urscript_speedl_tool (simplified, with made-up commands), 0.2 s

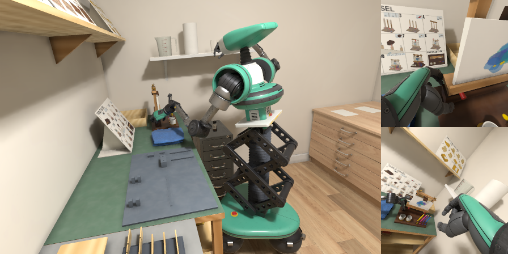R 183 71 1621, -50 86 8, -85 -50 15, 9, tips 15 29 125, 15 64 126, 7 43 74, -10 40 66, -22 39 60. L -272 482 1529, -18 76 62, 98 6 21, 56, tips 15 -11 124, 24 -82 126, 7 -82 126, -10 -41 66, -21 -40 59. Base. Camera 1315, -3 34 94, 100 8 0

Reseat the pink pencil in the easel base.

right: speedl(in_tool([0.000, 0.000, 0.000, 0.00, 0.00, 0.00]), a=5)
right: rq_move(231)
right: set_thumb([0.000, 0.000, 0.000])
right: set_index([0.000, 0.000, 0.000])
right: set_middle([0.000, 0.000, 0.000])
right: set_ring([0.000, 0.000, 0.000])
right: set_little([0.000, 0.000, 0.000])
left: speedl(in_tool([0.002, 0.001, -0.079, 0.00, 0.00, 0.00]), a=5)
left: rq_move(107)
left: set_thumb([0.000, 0.000, 0.000])
left: set_index([0.000, 0.000, 0.000])
left: set_middle([0.000, 0.000, 0.000])
left: set_ring([0.000, 0.000, 0.000])
left: set_little([0.002, 0.005, 0.008])
set_base([0.000, 0.000, 0.00])
